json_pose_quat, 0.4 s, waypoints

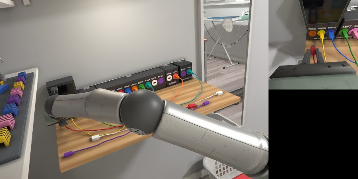R 796 251 55, 74 -22 -64, -28 -96 0, 19. Base. Camera -17 473 482, 72 -57 -40, -66 -73 -15
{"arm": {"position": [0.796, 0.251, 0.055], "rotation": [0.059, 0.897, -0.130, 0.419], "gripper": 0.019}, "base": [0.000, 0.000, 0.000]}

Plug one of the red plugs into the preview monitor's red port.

{"arm": {"position": [0.808, 0.250, 0.050], "rotation": [0.073, 0.886, -0.149, 0.433], "gripper": 0.000}}
